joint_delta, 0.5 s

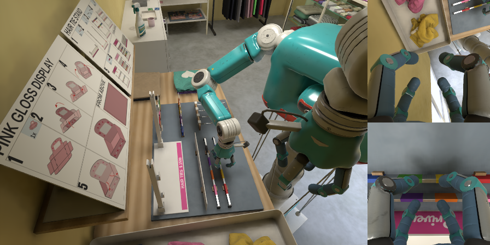R joints 40 37 -62 112 51 -93 58, 341 -153 79, 0 0 -100, 96 27 0, 40, tips 0 -27 123, 27 0 123, 0 27 123, -27 0 123. L joints 114 41 -75 62 -67 109 -40, 503 142 552, 0 0 -100, 0 -100 0, 42, tips 0 28 123, 28 0 123, 0 -28 123, -28 0 123. Torso joints 566. Base. Camera 750 185 861, -37 -58 -72, -82 57 -3

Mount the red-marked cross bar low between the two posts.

R474478469434450553476474t500514496i482500494m500483494r520500493 L500500500500500500500499i501500500m500499500r499500500 B500500500
